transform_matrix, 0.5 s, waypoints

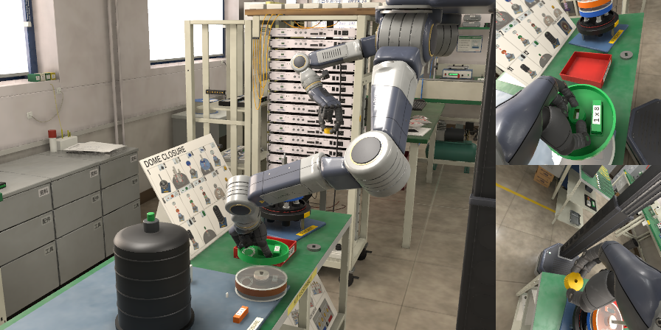R 410 -363 287, 0 0 -100, -95 32 0, 24, tips 15 25 124, 23 64 125, 6 64 125, -10 43 56, -22 42 51. L 370 251 88, -28 -25 -93, -68 73 1, 13, tips 17 -27 107, 17 -65 108, 6 -45 63, -10 -43 56, -22 -42 51. Base. Camera -111 1341 611, 42 -87 -25, -90 -44 0
right matrix: -0.321 -0.947 -0.002 0.410 -0.947 0.321 -0.001 -0.363 0.002 0.002 -1.000 0.287; gripper: 0.024; thumb: 0.015 0.025 0.124; index: 0.023 0.064 0.125; middle: 0.006 0.064 0.125; ring: -0.010 0.043 0.056; little: -0.022 0.042 0.051
left matrix: -0.675 -0.684 -0.275 0.370 -0.636 0.729 -0.252 0.251 0.373 0.005 -0.928 0.088; gripper: 0.013; thumb: 0.017 -0.027 0.107; index: 0.017 -0.065 0.108; middle: 0.006 -0.045 0.063; ring: -0.010 -0.043 0.056; little: -0.022 -0.042 0.051
base: 0.000 0.000 0.000

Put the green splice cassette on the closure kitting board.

right matrix: -0.308 -0.951 -0.005 0.410 -0.951 0.308 0.000 -0.364 0.002 0.005 -1.000 0.287; gripper: 0.009; thumb: 0.016 0.042 0.119; index: 0.022 0.054 0.122; middle: 0.006 0.057 0.123; ring: -0.011 0.043 0.056; little: -0.021 0.042 0.051
left matrix: -0.675 -0.685 -0.275 0.363 -0.636 0.729 -0.253 0.279 0.373 0.005 -0.928 0.062; gripper: 0.000; thumb: 0.018 -0.034 0.104; index: 0.019 -0.054 0.103; middle: 0.006 -0.044 0.064; ring: -0.011 -0.043 0.056
